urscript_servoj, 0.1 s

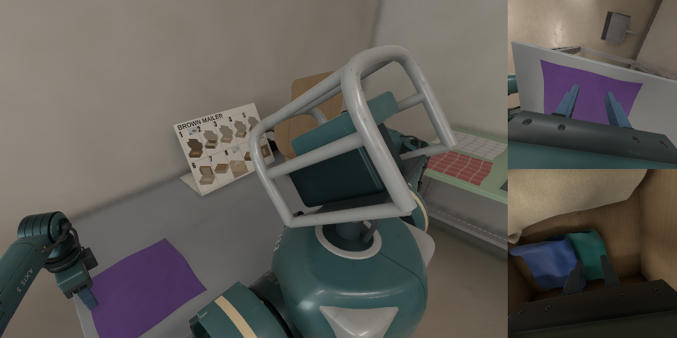R joints 114 83 -109 69 -89 96 -13, 386 -629 58, -1 1 -100, -3 -100 -1, 30. L joints 119 70 -114 104 -78 91 -58, 426 367 81, 0 -3 -100, 100 1 -1, 47. Torso joints 267. Base. Camera -99 308 624, 65 -56 -52, -66 -75 -2
servoj([1.9861, 1.4508, -1.9045, 1.2009, -1.5500, 1.6699, -0.2250]) # right
rq_move(186) # right
servoj([2.0828, 1.2219, -1.9817, 1.8073, -1.3590, 1.5900, -1.0078]) # left
rq_move(145) # left
set_torso([0.267])
set_base([0.000, 0.000, 0.0000])

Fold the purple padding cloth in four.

servoj([2.0204, 1.4289, -1.8691, 1.1830, -1.5707, 1.7439, -0.2236]) # right
rq_move(165) # right
